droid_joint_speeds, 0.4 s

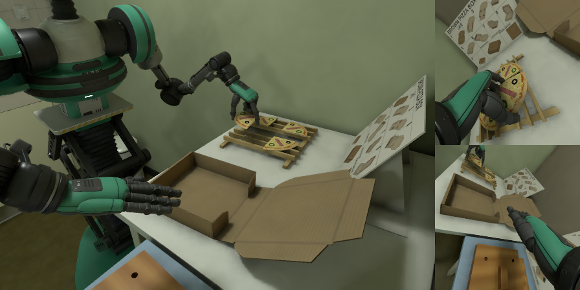R joints 69 45 -53 70 105 -71 -58, 598 -212 954, 5 17 -98, 33 93 18, 28, tips 56 104 74, 26 140 101, 5 153 102, -17 143 101, -40 124 84. L joints -2 27 21 129 26 -89 12, 421 372 896, 1 0 -100, -98 -20 -1, 54, tips 15 0 125, 15 -95 126, 7 -43 64, -9 -40 58, -21 -41 53. Torso joints 259. Base. Camera 968 -350 1317, -60 62 -50, 74 67 -4

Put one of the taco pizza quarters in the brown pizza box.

[0.00, 0.00, 0.00, 0.00, 0.00, 0.00, 0.00, 0.71, 0.000, 0.000, 0.000, 0.000, 0.000, 0.000, 0.000, 0.000, 0.000, 0.000, 0.000, 0.000, 0.000, 0.000, 0.000, 0.30, -0.10, -0.72, 0.17, -0.51, -0.27, 0.49, 0.60, 0.000, 0.000, 0.000, 0.000, 0.000, 0.000, 0.000, -0.003, -0.001, -0.001, -0.006, -0.004, 0.000, 0.000, 0.000, 0.000, 0.000, 0.000, 0.000]
